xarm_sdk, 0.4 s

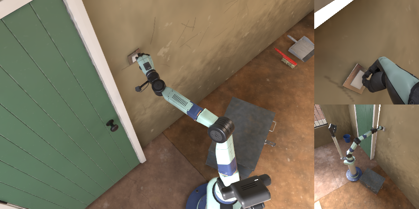R 609 540 1312, 73 47 -50, 42 27 87, 0, tips 14 37 123, 19 48 125, 6 43 68, -10 41 61, -21 40 55. Camera -341 232 2598, 46 12 -88, 9 -99 -8
arm.set_servo_cartesian([609.2, 539.6, 1311.5, 120.0, 0.0, 122.9])
arm.set_gripper_position(0)
arm.move_thumb(13.9, 37.4, 123.2)
arm.move_index(18.8, 48.2, 124.7)
arm.move_middle(6.5, 43.4, 68.1)
arm.move_ring(-10.0, 41.4, 60.7)
arm.move_little(-21.3, 40.2, 55.0)

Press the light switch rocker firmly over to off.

arm.set_servo_cartesian([618.4, 548.5, 1311.7, 120.0, -0.1, 122.9])
arm.move_thumb(14.2, 41.0, 122.9)
arm.move_index(18.8, 50.4, 124.8)
arm.move_middle(6.4, 43.4, 68.0)
arm.move_ring(-10.1, 41.1, 60.7)
arm.move_little(-21.0, 39.7, 55.3)
